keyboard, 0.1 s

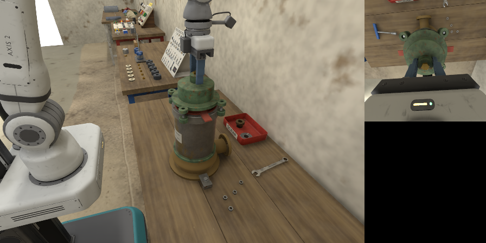R 39 228 551, -1 100 0, 30 1 -95, 38. Base. Camera 582, -1 58 82, 100 2 0

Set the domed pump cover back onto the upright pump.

> f4 x37
